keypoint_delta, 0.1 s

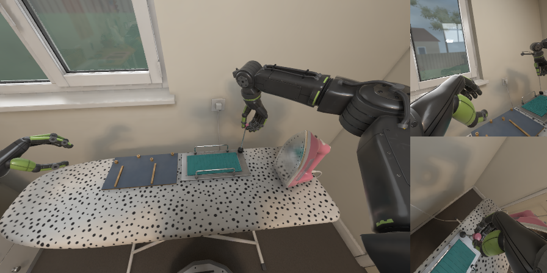R 171 392 487, -29 95 -8, 92 30 25, 6, tips 15 38 124, 21 66 125, 4 52 124, -13 56 122, -28 57 109. L -410 337 283, 64 63 44, -6 60 -79, 36, tips 15 -22 124, 21 -73 126, 4 -72 125, -13 -73 121, -28 -75 109. Base. Head -6 43. Camera 1433, 0 68 73, 100 0 0

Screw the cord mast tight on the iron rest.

R501500482504502549494498526t503510496i499493498r500500500 L500500500500503496501497504t500500500i500501499m500500500l500500500 B500500500 E499500
